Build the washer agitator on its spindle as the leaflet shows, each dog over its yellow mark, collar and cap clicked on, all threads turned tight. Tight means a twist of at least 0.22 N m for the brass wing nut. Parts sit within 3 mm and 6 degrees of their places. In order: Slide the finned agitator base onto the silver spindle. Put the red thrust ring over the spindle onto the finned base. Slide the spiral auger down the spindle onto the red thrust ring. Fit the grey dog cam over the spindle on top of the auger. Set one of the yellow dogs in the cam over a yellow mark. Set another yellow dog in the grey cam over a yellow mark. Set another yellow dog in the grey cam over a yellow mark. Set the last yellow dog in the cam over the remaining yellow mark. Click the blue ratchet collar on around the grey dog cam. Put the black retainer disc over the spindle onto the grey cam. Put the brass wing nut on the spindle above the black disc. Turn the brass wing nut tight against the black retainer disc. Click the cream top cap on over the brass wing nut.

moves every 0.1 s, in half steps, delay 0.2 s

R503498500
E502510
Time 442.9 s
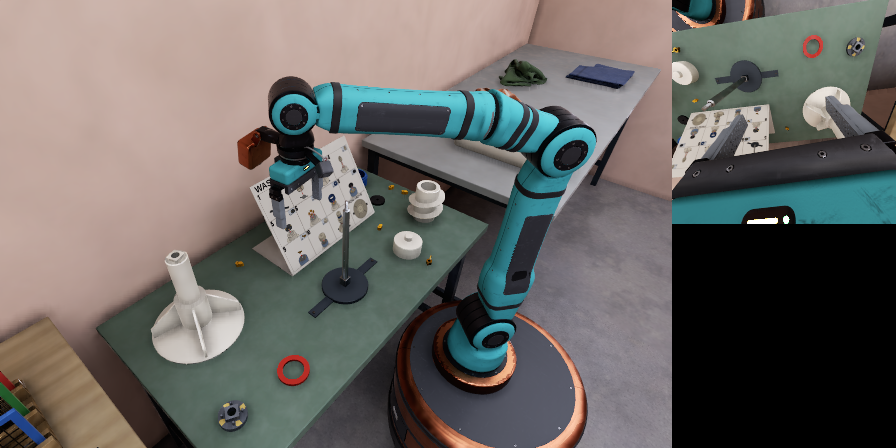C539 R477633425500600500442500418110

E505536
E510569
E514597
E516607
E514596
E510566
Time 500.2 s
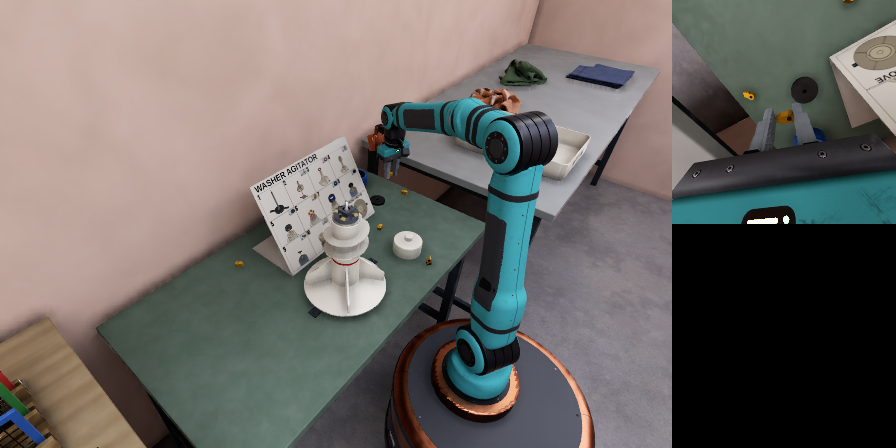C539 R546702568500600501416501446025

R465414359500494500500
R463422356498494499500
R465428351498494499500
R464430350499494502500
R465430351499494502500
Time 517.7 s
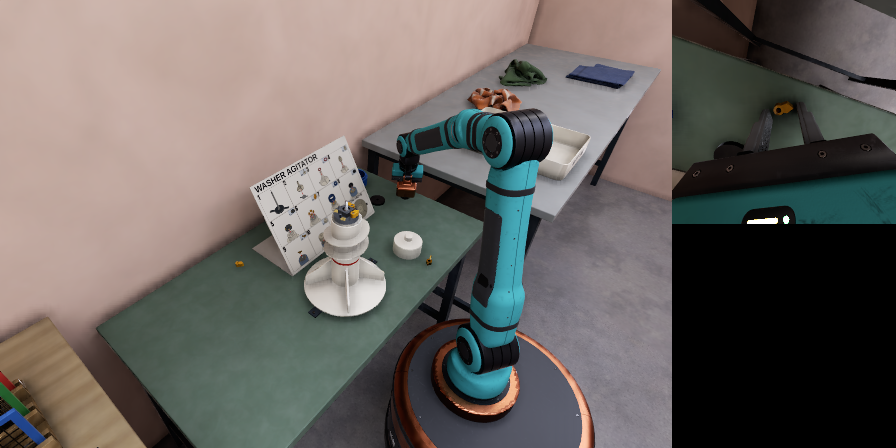C539 R564730578502599514599500483033

R500498498500498500497
hold
R500496498500500500497
hold
R502496498500500500497
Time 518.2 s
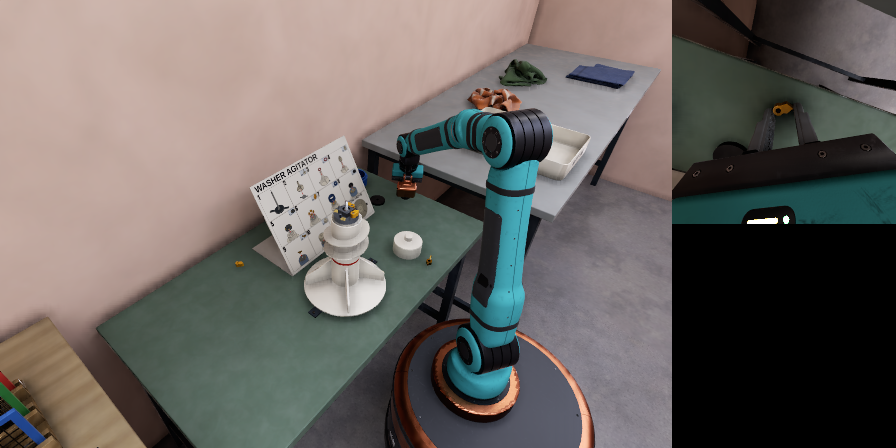C539 R564730578502599513599500484027

hold
R500494498
R497476496
R492454489
R473430472
R451416451502502500500
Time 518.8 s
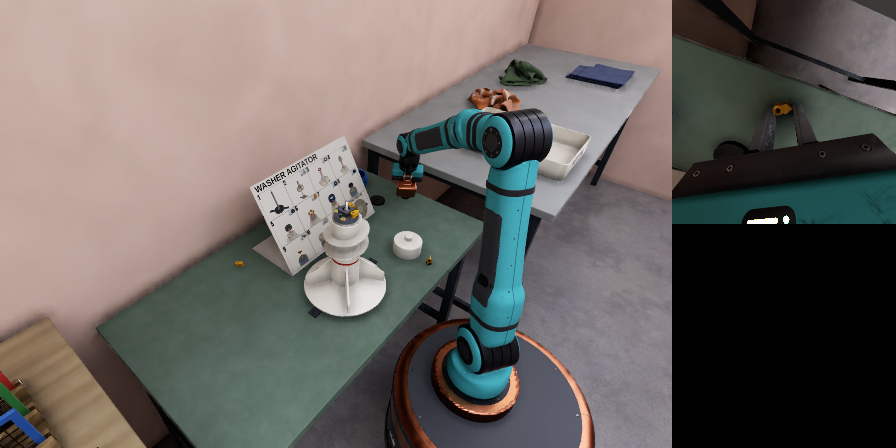C539 R563729578502599513599500484025

R432404432
R422398420500504500500
R417392417
R414390416
R413390414500502502500
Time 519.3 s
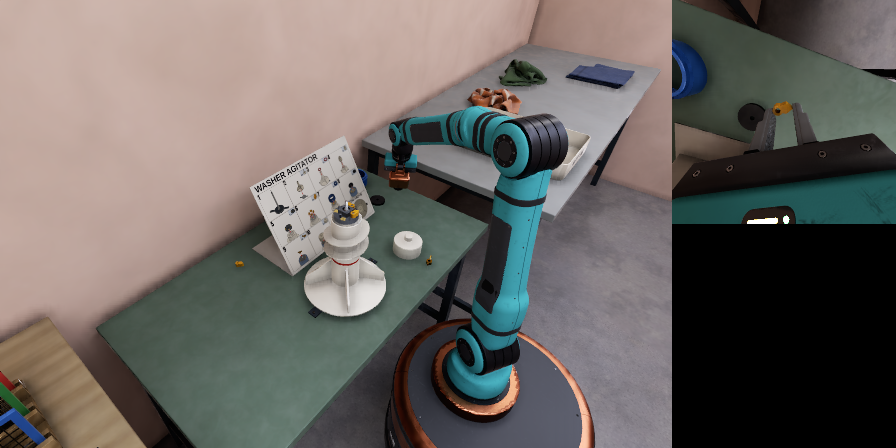C539 R553712568503599514598500483025

R415390412
R416392410500504500500
R417392408498506500500
R419398402498510500500
R425400395498512502500
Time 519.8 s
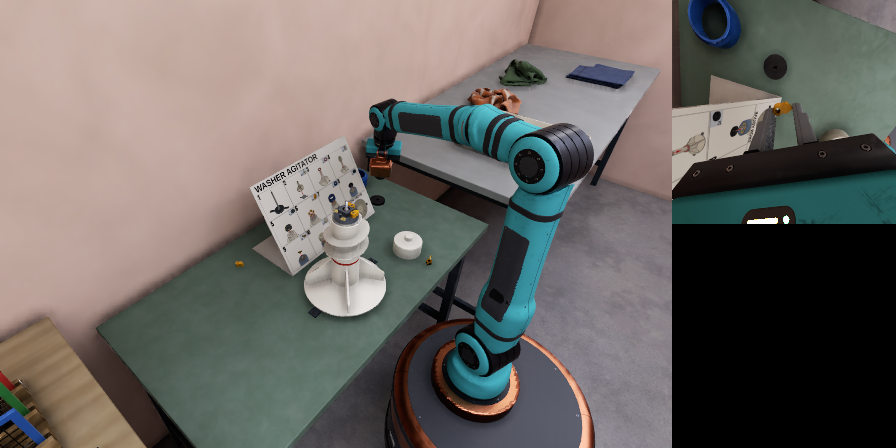C539 R535689550503599514598500481025

R429404387500516502500
R436408380500520500500
R439414374500524500500
R445420368498528501500
R450426363499530503500
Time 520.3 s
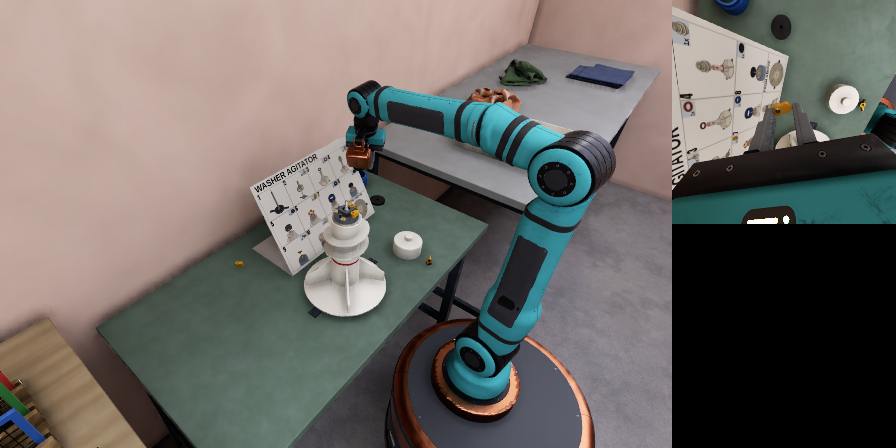C539 R518668527504599514596500471025

R457430358498534501500
R461436353498536501500
R463438353498538501500
R465440352498538501500
R468444351498538501500
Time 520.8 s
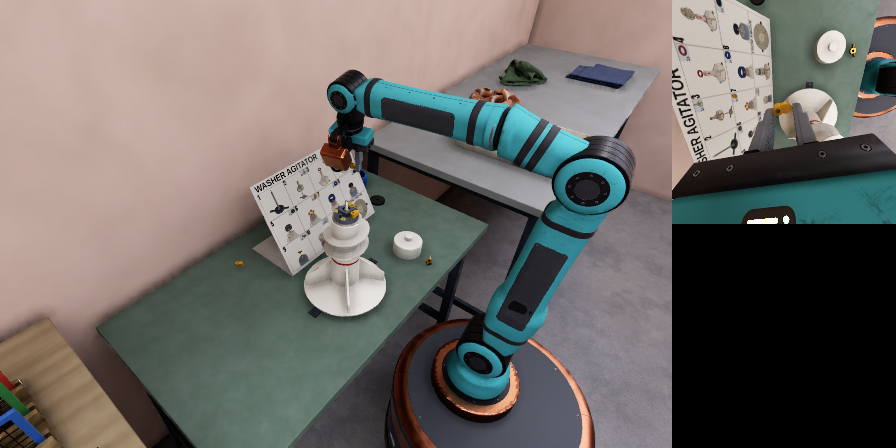C539 R509653501507599513588500452025

R469468351498534501500
R474498354498528501500
R482534375
R490560402
R494566442
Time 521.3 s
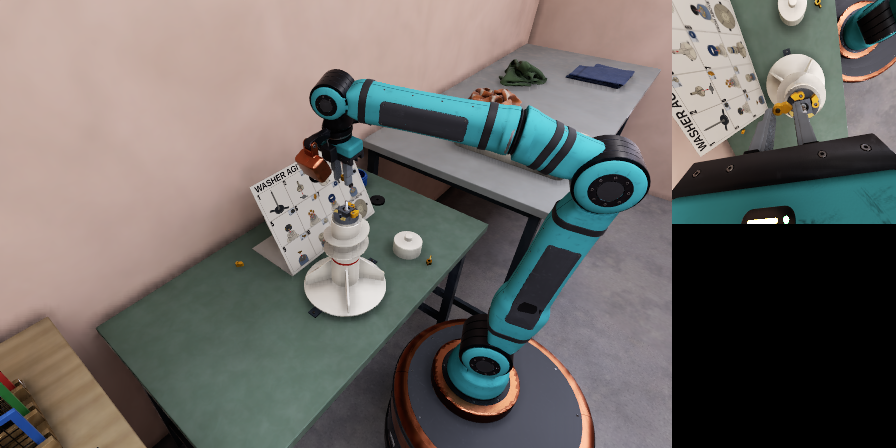C539 R500643466510599511570501429025

R498560473
R500538492
hold
hold
hold
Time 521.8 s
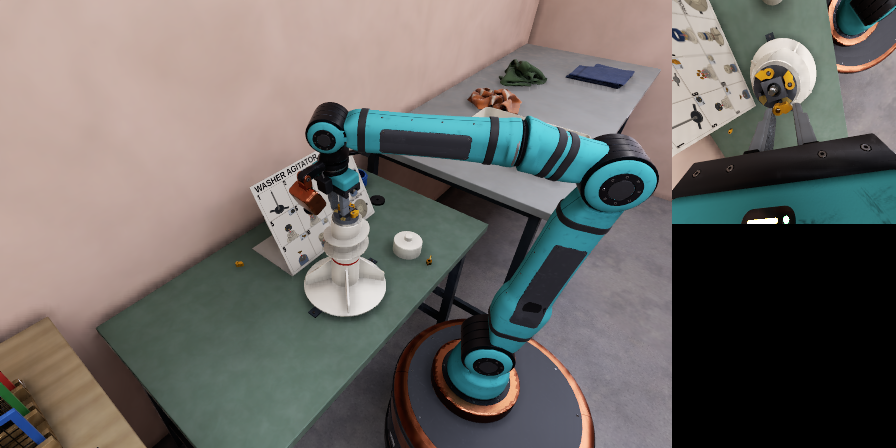C539 R499655453510599510568500427025

hold
hold
R503498500
R504498501
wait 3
R501500499
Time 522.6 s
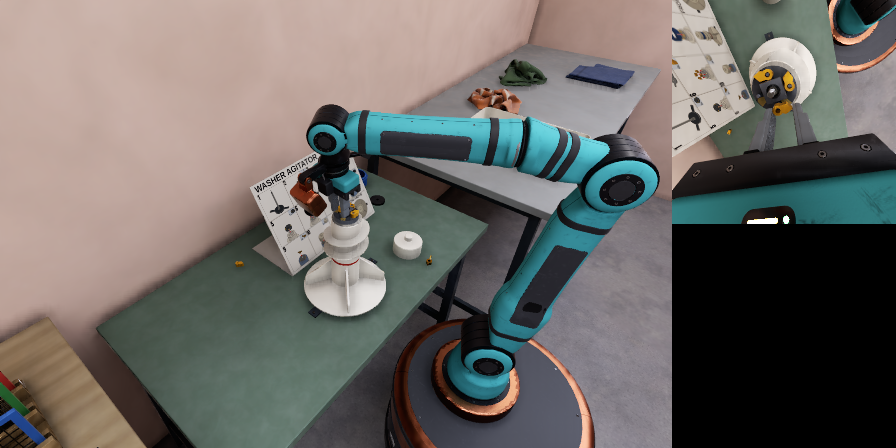C539 R499656453510599509568500427025

R500502497
R500508497
R501512499
R503516500
R503516500
R503516500
R503514500
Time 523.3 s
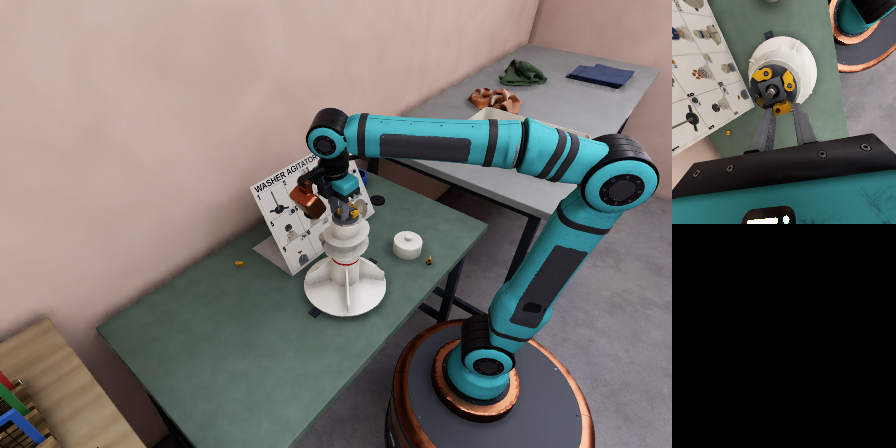C539 R499658453510599509568500427025

hold
hold
hold
R501500499500500500505
hold
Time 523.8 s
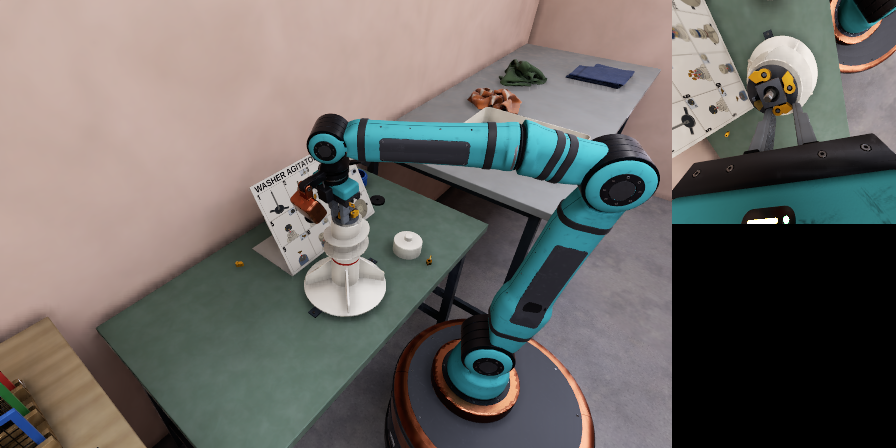C539 R499661453510599509568500427025

R501494499
R503472500
R497450500500496500500
R472444504503476497500
R439454506508454494500
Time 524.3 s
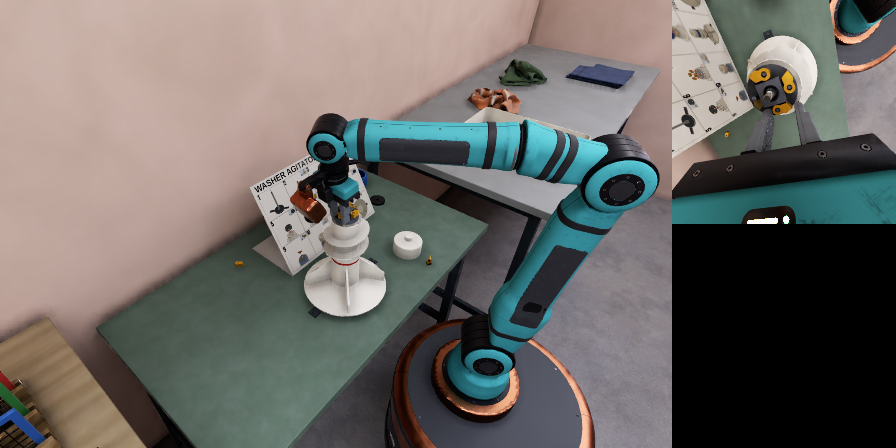C539 R499660453510599509568500427030

R391472504511440492500
R358486497512438492500
R337498493513438494500
R331508494511440496506
R332524502512442497500
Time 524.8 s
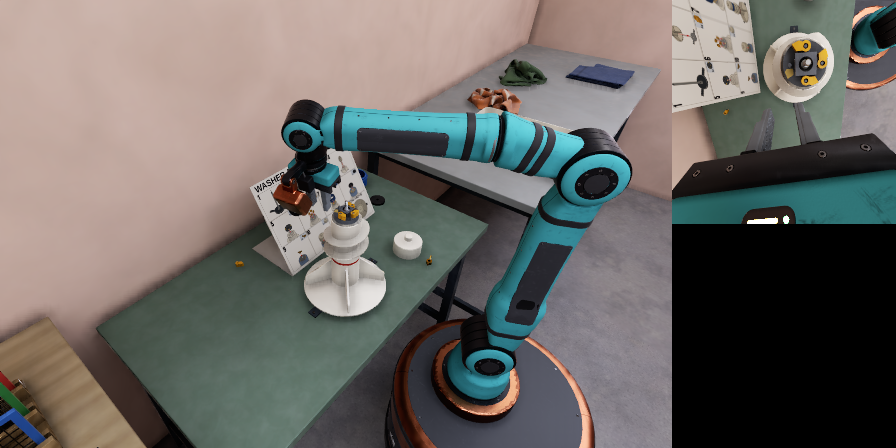C539 R483651454510598518587500451030

R339544512512448498500
R356574527510458500500
R377600540506468501500
R405622554504480502500
R427636562
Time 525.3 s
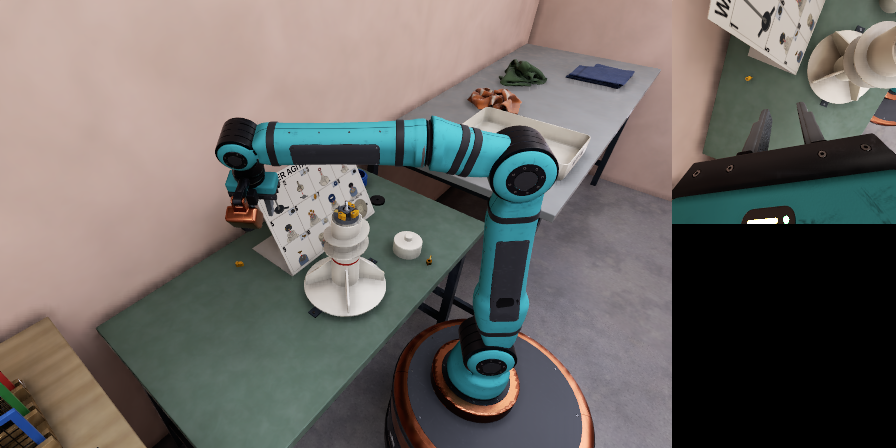C539 R447658455504596529600499490036

R444646565
R451648567500498502500
R455648566
R456644566
R460634560
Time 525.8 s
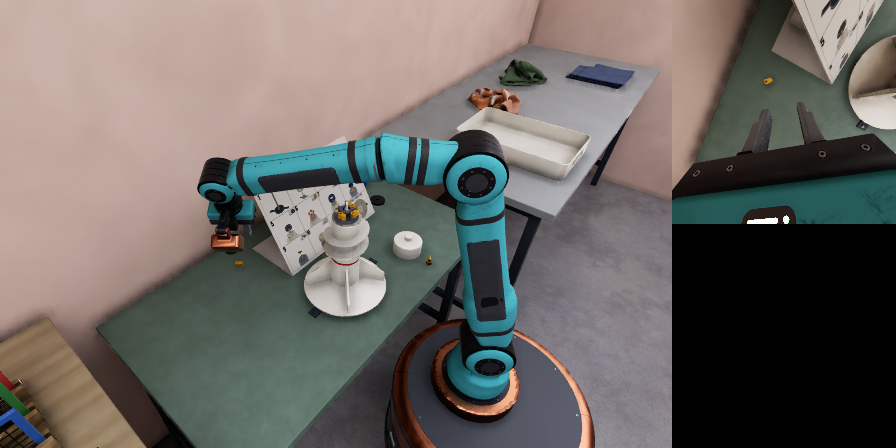C539 R430688467501595531600499499036

R464618552
R476594536
R488568520
R496538508
hold
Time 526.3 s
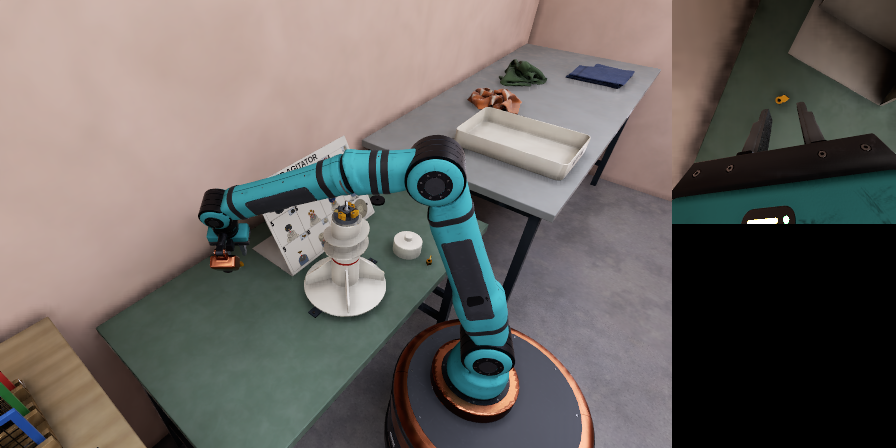C539 R421716480501595531600499500036

hold
hold
hold
R504518502500496500500
R504536504500492500500
R504546504500492500500
